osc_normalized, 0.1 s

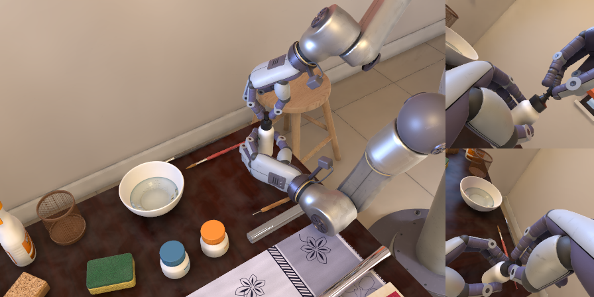R 586 180 182, 3 -2 -100, 99 -13 3, 9, tips 18 40 135, 24 66 137, 6 66 136, -11 28 70. L 590 182 112, 14 -99 -6, -98 -14 -12, 30, tips 16 -28 136, 25 -75 137, 5 -74 138, -14 -72 133. Camera 531 990 901, 14 -69 -71, -99 -12 -7

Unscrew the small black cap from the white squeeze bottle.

[-0.003, -0.002, 0.005, 0.006, 0.002, -0.097, 0.86, 0.000, 0.000, 0.000, 0.000, 0.000, 0.000, 0.000, 0.000, 0.000, 0.000, 0.000, 0.000, 0.000, 0.000, 0.000, 0.000, 0.000, 0.000, 0.71, 0.000, 0.000, 0.000, 0.000, 0.000, 0.000, 0.000, 0.000, 0.000, 0.000, 0.000, 0.000]
